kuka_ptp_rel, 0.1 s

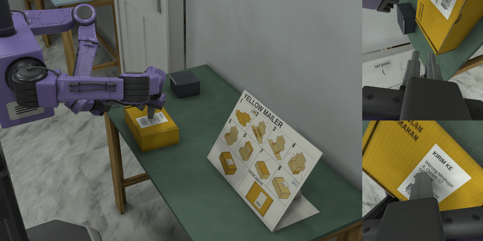R joints 87 24 68 85 -66 -59 27, 519 -19 93, 2 31 -95, 72 -66 -20, 0. L joints 95 -7 51 115 -77 -141 106, 398 32 156, 81 37 -45, -50 3 -87, 13. Torso joints 788. Base. Camera -39 -1449 1091, 36 75 -56, 90 -44 -1

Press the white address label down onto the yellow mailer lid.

R: PTP_REL {A1 -0.88, A2 0.44, A3 -0.13, A4 1.48, A5 -2.28, A6 0.65, A7 1.59}
L: PTP_REL {A1 -0.59, A2 -0.03, A3 -0.31, A4 -0.44, A5 -0.61, A6 0.16, A7 -0.14}
SET_torso({t1 3.3})
